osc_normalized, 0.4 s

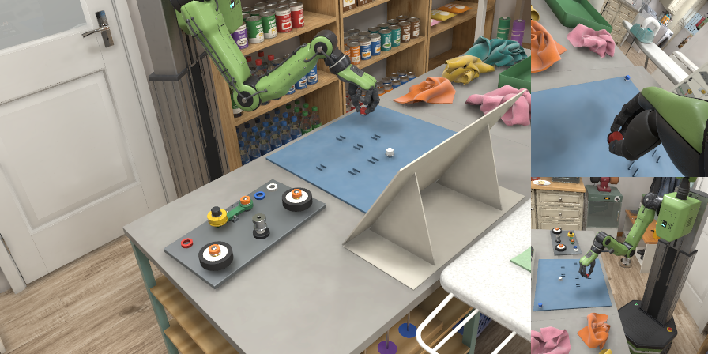R 563 -172 92, 0 0 -100, 100 -7 0, 11, tips 15 33 125, 24 59 126, 6 60 126, -10 43 56. Base. Camera 792 -1529 760, -32 78 -54, 94 31 -12

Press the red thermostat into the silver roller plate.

[-0.040, -0.460, 0.044, 0.004, 0.008, -0.429, 1.00, 0.000, 0.000, 0.000, 0.000, 0.000, 0.000, 0.000, 0.000, 0.000, 0.000, 0.000, 0.000, 0.000, 0.000, 0.000]
